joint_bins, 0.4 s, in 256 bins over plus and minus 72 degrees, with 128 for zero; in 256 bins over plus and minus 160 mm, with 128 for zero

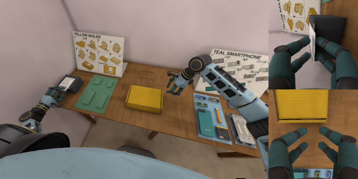R joints 57 38 -60 93 75 -89 46, 503 -132 138, 0 25 -97, 100 0 0, 22, tips 18 -19 131, 19 19 131, -19 19 131, -19 -20 131. L joints -18 19 51 76 114 -54 -96, 396 588 74, 99 -2 -14, -14 0 -99, 9, tips 19 12 131, 19 -13 131, -19 -13 131, -19 13 131. Torso joints 741. Base. Head 12 55. Camera 123 16 628, 56 12 -82, 21 -98 0

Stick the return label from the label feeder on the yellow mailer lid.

128 128 128 128 128 128 128 28 128 131 128 128 124 128 128 125 128 128 132 128 128 128 128 128 128 128 128 1 128 123 128 128 133 128 128 133 128 128 123 128 128 128 128 128 128 128
